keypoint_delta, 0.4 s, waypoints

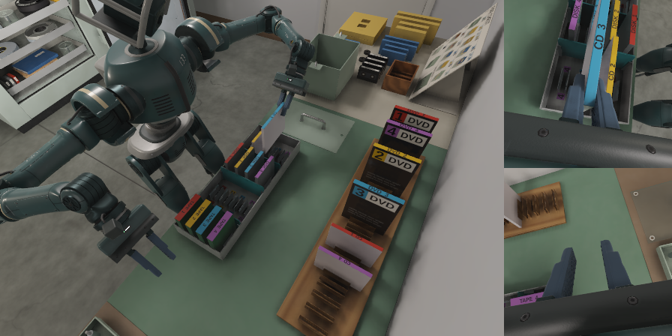R -229 599 218, 58 71 -41, -57 0 -82, 31. L 51 701 773, -38 70 -60, -84 1 54, 10. Base. Camera 892, -6 79 61, 100 7 0

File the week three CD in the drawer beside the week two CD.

R500500500 L501513500506500495490500506 B500500500
